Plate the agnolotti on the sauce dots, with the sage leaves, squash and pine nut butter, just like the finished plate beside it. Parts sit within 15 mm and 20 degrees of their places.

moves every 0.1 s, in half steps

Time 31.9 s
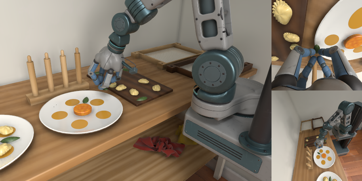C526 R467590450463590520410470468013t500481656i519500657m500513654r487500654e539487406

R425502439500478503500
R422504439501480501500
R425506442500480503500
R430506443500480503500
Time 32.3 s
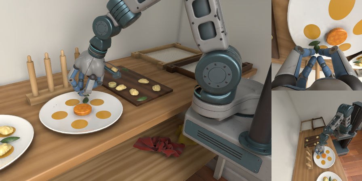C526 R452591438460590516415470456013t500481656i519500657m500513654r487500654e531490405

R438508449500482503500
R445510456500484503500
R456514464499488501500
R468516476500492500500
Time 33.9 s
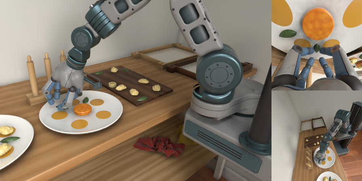C526 R435597426456589509424468444030t500475657i525500657m500524658r476500657e520496405

R503476503m500499500
R507464513t500501500i499500500m500500499
R514460526499504499500m500499500
R525460548499508499500m500501500
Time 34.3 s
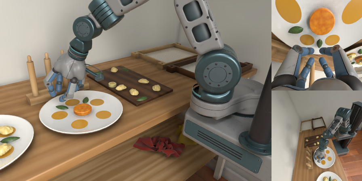C526 R437589429456590510423468445029t500476657i524500657m500524657r476500657e524493406

R535464567500510500500
R545472582500512500500
R549478589501514499500e530490521
R552482592501514499500e525494523
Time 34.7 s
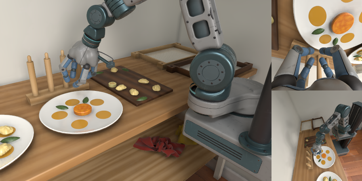C526 R447584447458589514418469452029t500476657i524500657m500525657r476500657e530490410

R552486592500514500500m500499500e521494524
R552490595499514499500
R553492596499516499500
R552494595500516500500
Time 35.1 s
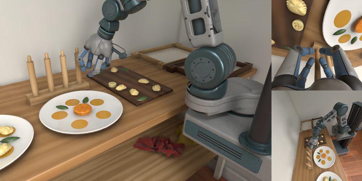C526 R458582466460590518413469462029t500476657i524500657m500524657r476500657e534488416

R552496595500514500500
R550498594500514500500
R552500595501514499500
R552502595501514499500
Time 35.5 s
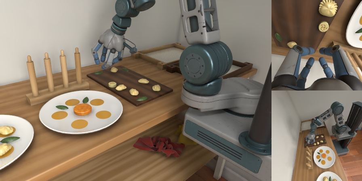C526 R467581484462590522410469469028t500476657i524500657m500524657r476500657e536488424

R552504595500516500500
R552508595500516500500
R552510592500514500500
R549514589500514500500
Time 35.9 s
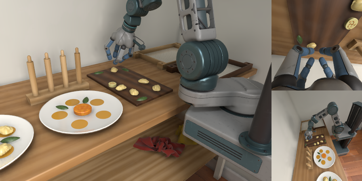C526 R478583504464590525407469479028t500476657i524500657m500524657r476500657e537489435

R545516582500512500500
R538520567500510500500
R529522550500508500500e500516534
R518520533501506499500
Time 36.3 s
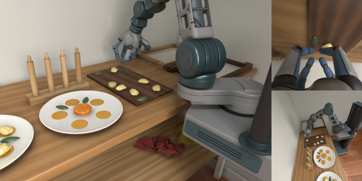C526 R487587519467590528406469487028t500476657i524500657m500524657r476500657e537492445

R508518517
R503510506
hold
hold
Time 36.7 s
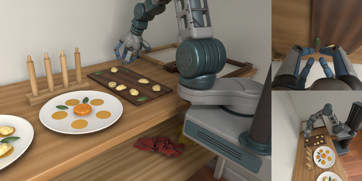C526 R488589521467590529406470487028t500476657i524500657m500524657r476500657e537493447

hold
hold
R500516500
R499532499500502500500
R499534499
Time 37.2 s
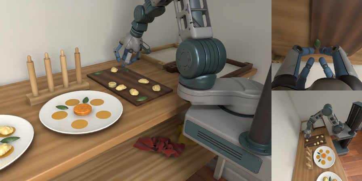C526 R488592521467590529405470488028t500476657i524500657m500524657r476500657e536494448

R499526499
R500516500
R500510500
R500506500t500503499i495500498m500495498r504500498
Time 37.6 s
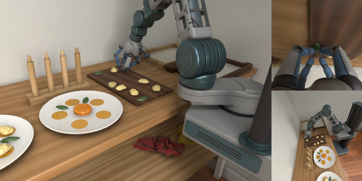C526 R488596521467590529405470488028t500476657i524500657m500524657r476500657e535495450

R501502499t500503500i497500500m500497500r503500500
R503502500t500502499i497500499m500496499r503500499
Rt500502501i498500501m500498501r502500501
R501502499t500501500i499500500m500499500r500500501
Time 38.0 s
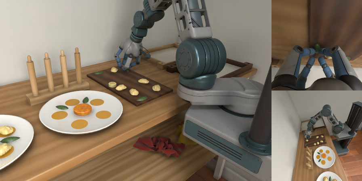C526 R488597520467590529405470488022t500479657i521500657m500520657r479500656e535495450

R503500497t500503499i496500498m500496498r504500498
Rt500501500i499500500m500499500r500500501
Rt500503499i495500498m500495498r504500498
Rt500504498i494500498m500495498r505500498
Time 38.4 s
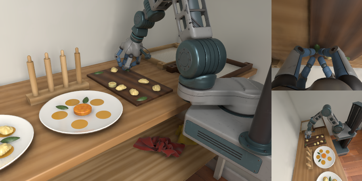C526 R488597520467590529405470488018t500480657i520500657m500517656r480500657e535495450

Rm500495498
hold
hold
hold
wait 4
